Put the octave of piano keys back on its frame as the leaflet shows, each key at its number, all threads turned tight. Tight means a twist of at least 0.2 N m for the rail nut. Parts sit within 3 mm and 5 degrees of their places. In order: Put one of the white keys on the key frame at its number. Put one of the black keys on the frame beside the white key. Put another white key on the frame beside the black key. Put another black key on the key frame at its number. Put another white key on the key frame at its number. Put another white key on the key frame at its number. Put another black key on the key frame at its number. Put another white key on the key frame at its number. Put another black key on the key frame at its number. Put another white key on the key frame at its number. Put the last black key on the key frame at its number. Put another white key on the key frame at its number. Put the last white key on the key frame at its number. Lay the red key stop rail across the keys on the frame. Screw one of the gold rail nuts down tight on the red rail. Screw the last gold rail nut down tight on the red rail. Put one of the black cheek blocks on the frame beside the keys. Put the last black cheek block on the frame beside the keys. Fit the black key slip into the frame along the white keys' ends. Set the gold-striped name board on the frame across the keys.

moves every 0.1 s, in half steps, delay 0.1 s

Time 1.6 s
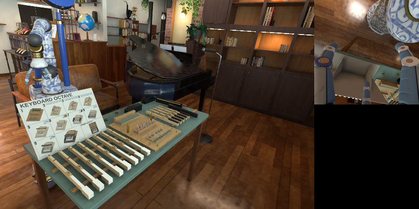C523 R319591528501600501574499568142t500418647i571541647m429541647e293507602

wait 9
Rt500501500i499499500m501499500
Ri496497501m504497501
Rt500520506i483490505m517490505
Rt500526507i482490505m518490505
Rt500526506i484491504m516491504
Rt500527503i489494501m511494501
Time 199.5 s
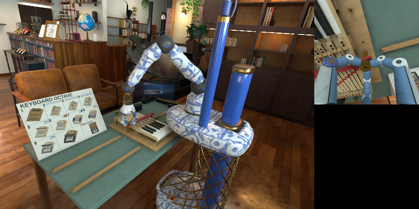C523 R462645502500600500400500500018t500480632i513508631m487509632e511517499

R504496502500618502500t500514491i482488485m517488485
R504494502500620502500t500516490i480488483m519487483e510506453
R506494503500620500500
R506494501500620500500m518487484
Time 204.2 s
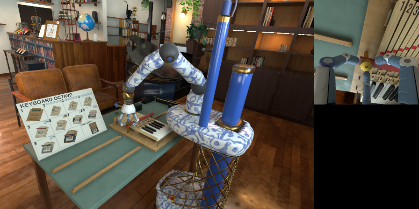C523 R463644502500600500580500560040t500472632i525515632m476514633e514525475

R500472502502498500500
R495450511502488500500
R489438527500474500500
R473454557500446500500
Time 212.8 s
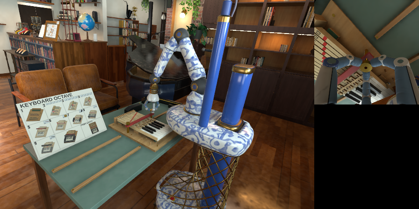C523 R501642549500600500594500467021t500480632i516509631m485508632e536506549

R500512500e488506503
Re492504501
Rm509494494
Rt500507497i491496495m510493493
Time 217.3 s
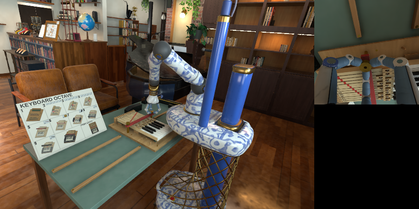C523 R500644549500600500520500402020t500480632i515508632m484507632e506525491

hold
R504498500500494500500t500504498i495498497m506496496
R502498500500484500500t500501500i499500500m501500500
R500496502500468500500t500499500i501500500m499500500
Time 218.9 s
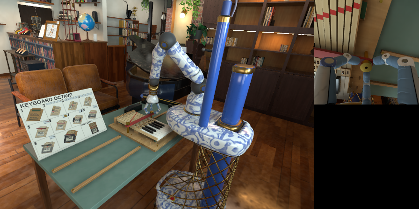C523 R500644550500600500574500567035t500474633i522512633m478513632e514513509

R500500500498382500500e516486536
R498500500500382500500
R498500498500382500500
R500498498500382498500
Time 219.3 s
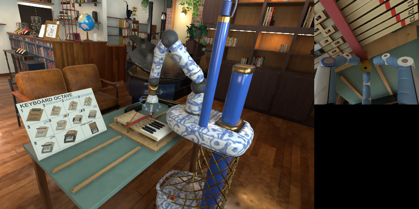C523 R499644550500600500496500600035t500474633i522513633m478513632e517510516

R500498498500380498500
R498500498498380500500
R500500498498382500500
R502500498500382500500
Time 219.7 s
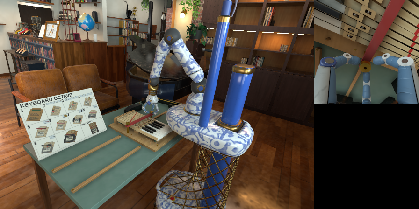C523 R499644549500600500421500561035t500474633i522513633m478513632e521508524

R502500496500382500500
R502500498500382498500
R502500500500382498500
R502500500500382500500e511498524
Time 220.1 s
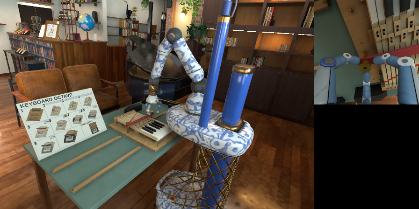C523 R500644549500600500402500478035t500474633i522513633m478513632e524506531

R502500500500382500500
R502500498500382500500
R502500500500382500500
R502498502500382500500
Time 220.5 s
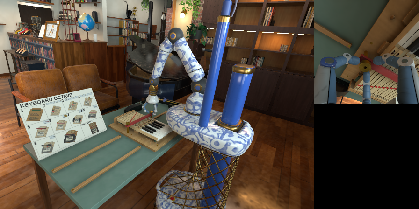C523 R500644549500600500454500411035t500474633i522513633m478513632e527506537

R502498502502382500500
R502500500502380500500
R502500500500382500500
R502500502500382500500
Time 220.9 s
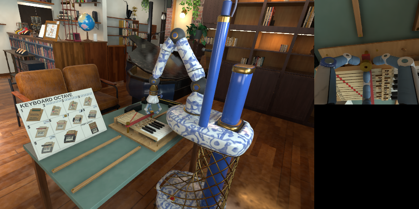C523 R500644549500600500539500408035t500474633i522513633m478513632e531507543

R501500504500382500500
R500500502500382500500
R498500502500390500500e526514548
R498500502502430502500e522512537
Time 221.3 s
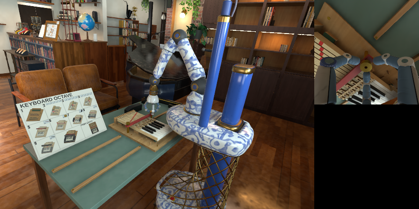C523 R501644550500600500596500471035t500474633i522513633m478513632e535508551

hold
R500500498500498500500
hold
hold
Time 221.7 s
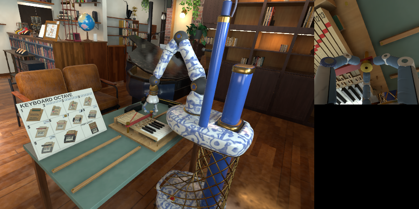C523 R500644550500600500600500502035t500474633i522513633m478513632e538510556

R502498500t500503500i497499500m502499501
R502498500500502500500t500505500i495497500m504498501e507500507
R502498502500504500500t500505500m504498500e509502511
R502498502500504500500t500504500i495497500m505497500e507502509
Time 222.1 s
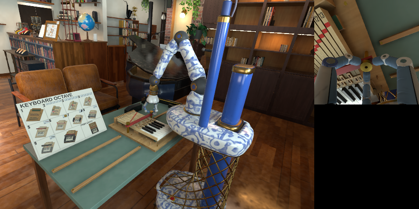C523 R501644550500600500600500500029t500478633i519511633m480512633e538510556

R502498500500506500500t500503500i495497500m505497500
R502500498500508500500t500498500i495497500m505497500
R500500500500510500500i498499499m500500499
R500500500500514500500t500504497i495498496m505497496
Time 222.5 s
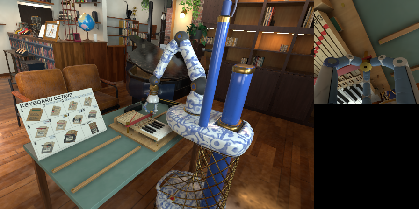C523 R501644550500600500600500496022t500478633i515508634m484510634e539510557

R500500500500526500500t500508496i491495493m509494493
R500500498498542500500t500511494i488493491m513492491
R500498498498572500500
R500498498500600500500
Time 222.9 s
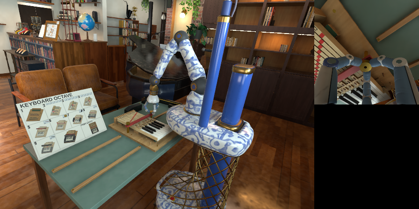C523 R501644550500600500596500471020t500480632i514508632m485510632e538510556

R500498498500616500500
R500498498500620500500
R500498498500618500500
R498498498498618500500
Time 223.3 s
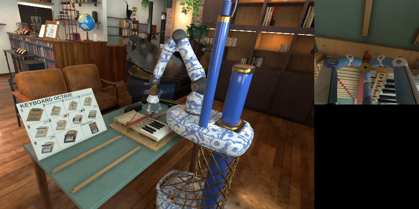C523 R501644549500600500542500409019t500480632i513508632m485510632e534508549

R498498498498620500500
R498498498500620500500
R498500500500618500500
R498500500500618500500
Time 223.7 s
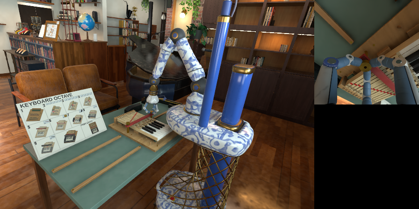C523 R500644549500600500457500409019t500480632i513508632m485510632e530507542

R498498500498618500500
R498498500500618500500
R500498500500618500500
R500498500500618500500
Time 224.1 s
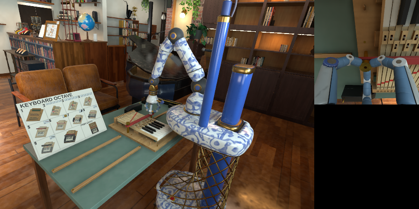C523 R500644549500600500403500474019t500480632i513508632m485510632e527506537

R500500502500618502500e484502468
R500498500500618502500
R500498500500618500500
R500500502500618500500
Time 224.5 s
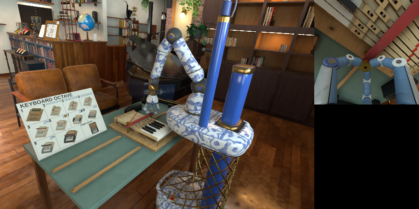C523 R499644550500600500418500558019t500480632i513508632m485510632e524507530

R500498500500618500500
R500498500500618500500
R500500500500618500500
R500498500502618500500
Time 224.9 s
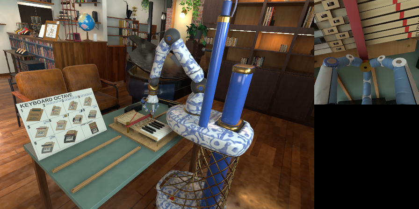C523 R500644550500600499491501600019t500480632i513508632m485510632e520508524

R500498500502618500500
R500498500502618502500
R500498500500618502500
R500498498500618500500
